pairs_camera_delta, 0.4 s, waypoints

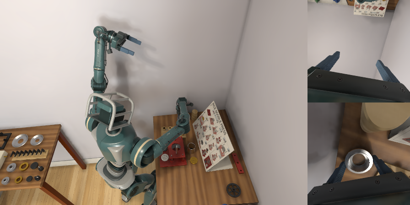R 242 130 1759, 10 67 74, 53 59 -61, 79. L -100 -301 1128, 92 40 3, 26 -66 70, 110. Base. Camera 2212, -10 -67 -73

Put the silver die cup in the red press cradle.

R: position x=-19 y=-18 z=-58 rotation rx=-0.7 ry=-5.0 rz=-5.5 grip=-10 | L: position x=+0 y=+0 z=+0 | base forward=+0 left=+0 turn_left=+0.0
